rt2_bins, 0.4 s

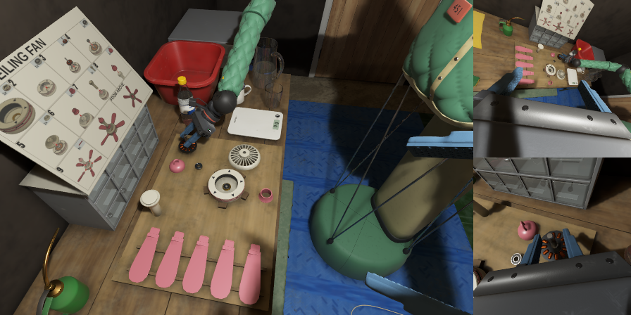R 887 -107 69, 75 23 -62, 30 -95 0, 42. L 601 505 598, 52 -61 -60, -49 -79 38, 110. Camera 745 593 792, -5 -63 -77, -100 9 -1

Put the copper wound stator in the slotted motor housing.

0 128 128 128 128 128 128 255 128 128 128 128 128 128 0
